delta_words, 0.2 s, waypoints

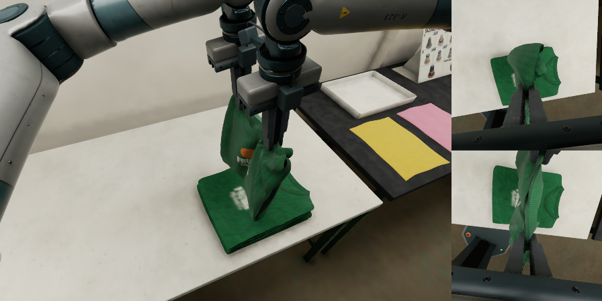R 100 341 329, 10 99 5, 92 -11 38, 11. L 43 340 465, 10 99 4, 91 -11 39, 8. Base. Head 0 48. Camera 737, 0 75 67, 100 0 0

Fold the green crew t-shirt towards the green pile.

R right 63 up 4 away 23 tipaway 2 tipright 5 close 4 L right 63 up 4 away 22 tipaway 3 tipright 6 close 3 B500500500
